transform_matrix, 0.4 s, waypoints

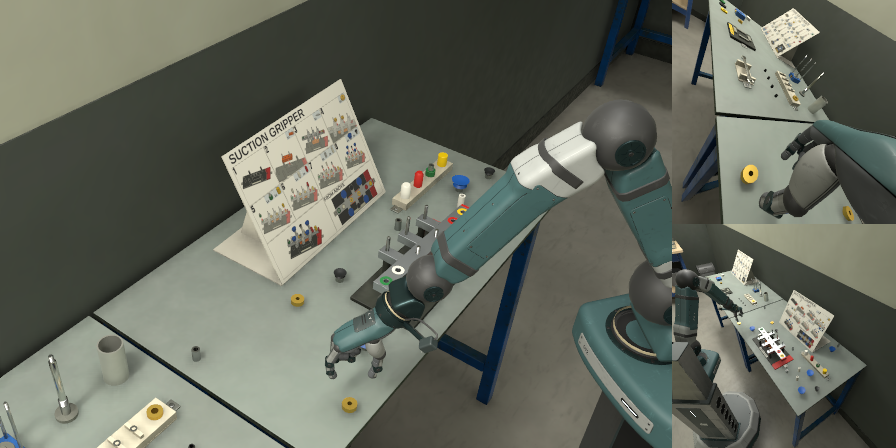R 558 -117 895, -1 0 -100, 97 -25 0, 35, tips 15 13 124, 15 81 126, 6 43 74. Base. Camera 898 680 1906, -27 -74 -62, -95 31 5
matrix: 0.251 0.968 -0.005 0.558 0.968 -0.251 -0.004 -0.117 -0.005 -0.004 -1.000 0.895; gripper: 0.035; thumb: 0.015 0.013 0.124; index: 0.015 0.081 0.126; middle: 0.006 0.043 0.074
base: 0.000 0.000 0.000

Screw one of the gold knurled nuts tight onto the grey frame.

matrix: 0.219 0.976 0.002 0.566 0.976 -0.219 0.004 -0.098 0.004 0.001 -1.000 0.882; index: 0.015 0.082 0.126
base: 0.000 0.000 0.001
